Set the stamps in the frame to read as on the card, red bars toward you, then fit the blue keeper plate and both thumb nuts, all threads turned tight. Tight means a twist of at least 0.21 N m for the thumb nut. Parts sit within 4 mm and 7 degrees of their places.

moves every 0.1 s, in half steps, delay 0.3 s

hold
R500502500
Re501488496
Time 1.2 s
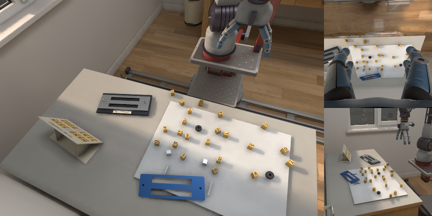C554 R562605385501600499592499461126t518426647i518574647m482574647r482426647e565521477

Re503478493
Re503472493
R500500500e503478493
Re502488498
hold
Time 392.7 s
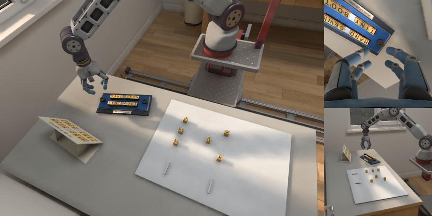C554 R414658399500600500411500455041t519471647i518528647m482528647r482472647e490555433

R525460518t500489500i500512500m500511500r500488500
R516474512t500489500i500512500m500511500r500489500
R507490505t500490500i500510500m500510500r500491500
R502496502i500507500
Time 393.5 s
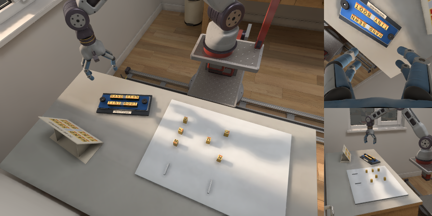C554 R424642406500600500411500455091t519446647i518554647m482554647r482447647e502540440

hold
hold
hold
hold
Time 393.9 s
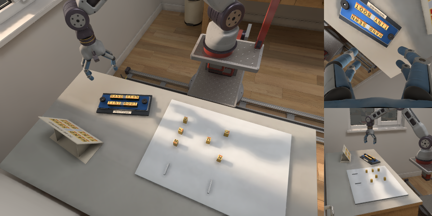C554 R424642406500600500411500455092t519446647i518554647m482554647r482447647e502540440

hold
hold
hold
hold
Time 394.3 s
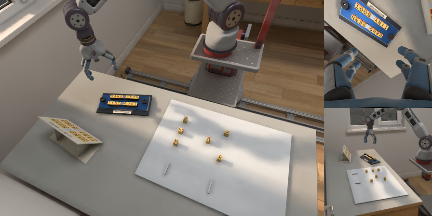C554 R424642406500600500411500455092t519446647i518554647m482554647r482447647e502540440

done
